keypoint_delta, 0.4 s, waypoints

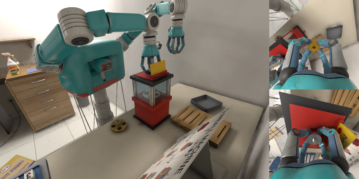R 68 197 583, 3 100 -4, 9 -4 -99, 23, tips 0 -19 123, 19 0 123, 0 18 123, -18 0 122. L 225 135 730, 0 100 1, 61 -1 80, 25, tips 0 20 122, 20 0 122, 0 -19 122, -19 0 122. Base. Camera 484, -3 45 89, 100 7 0

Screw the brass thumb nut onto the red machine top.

R500499501502500482499501516t500518490i475500485m500476484r524500485 L501500501489501486507500509t500484491i480498489m502525485r522497488
